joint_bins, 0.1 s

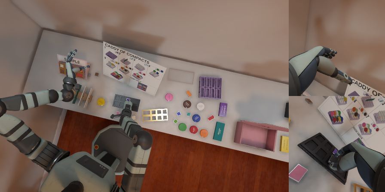R joints 100 -11 35 95 23 31 -3, 457 65 34, -5 12 -99, 95 31 -1, 12, tips 12 22 104, 13 56 105, 5 38 53, -9 36 47. L joints 156 40 -7 132 -15 73 13, 545 344 396, 93 -20 -31, -32 -86 -40, 81, tips 13 10 103, 18 -89 104, 3 -89 105, -11 -90 102. Torso joints 824. Base. Camera 456 -93 1239, 10 7 -99, 51 -86 -1

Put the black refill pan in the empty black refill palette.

127 127 128 127 130 129 130 0 128 128 128 128 128 128 128 128 128 128 128 128 128 128 128 128 128 128 128 255 128 128 128 128 128 128 128 128 128 128 128 128 128 128 128 128
